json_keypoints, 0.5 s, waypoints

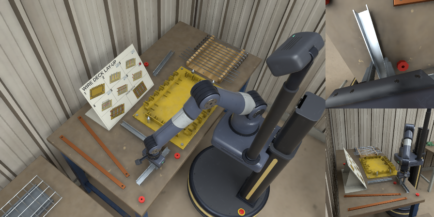R 317 456 861, 0 -1 -100, 100 -4 0, 28. Base. Camera -86 917 2220, 35 -46 -81, -80 -60 0
{"arm": {"points": [317.7, 456.4, 981.5, 293.5, 456.4, 861.6, 341.0, 454.6, 861.4]}, "base": [0.0, 0.0, 0.000]}

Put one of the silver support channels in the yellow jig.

{"arm": {"points": [333.4, 418.5, 1058.9, 323.6, 420.9, 938.9, 342.6, 414.8, 938.9]}, "base": [0.1, 0.0, 0.000]}
